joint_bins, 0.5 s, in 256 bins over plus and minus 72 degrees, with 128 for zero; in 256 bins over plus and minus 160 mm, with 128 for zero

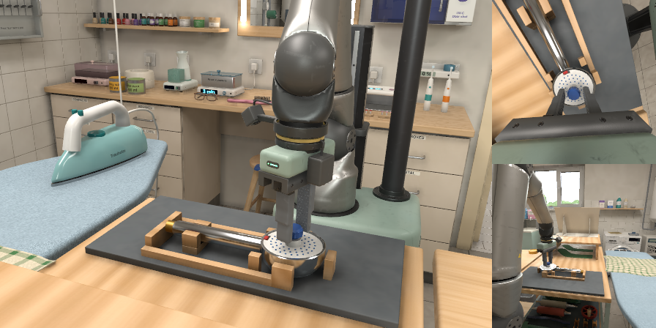R joints 17 10 22 114 -4 57 119, 459 22 956, 0 0 -100, -93 36 0, 35. Torso joints 428. Camera 1005 137 1240, -89 -31 -33, -33 94 2

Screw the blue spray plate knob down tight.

143 129 145 128 124 128 29 81 128
